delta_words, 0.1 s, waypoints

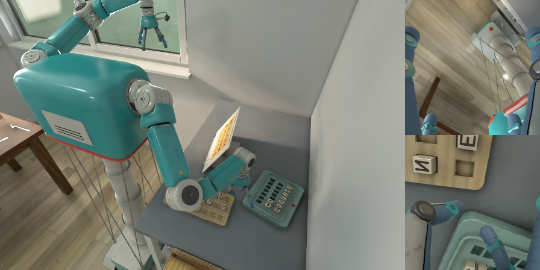R 156 815 567, -1 100 -1, 87 1 50, 28, tips 0 -21 123, 93 0 111, 0 21 123, -96 0 108. L -246 326 1072, 0 100 0, 92 0 -39, 126, tips 0 73 123, 73 0 123, 0 -73 123, -73 0 123. Base. Camera 894, 0 65 76, 100 0 0

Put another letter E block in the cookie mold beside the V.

R left 33 down 1 away 5 ccw 13 close 1t500501500i503500497m500500500r500500500 L right 1 tipaway 0 B500500500
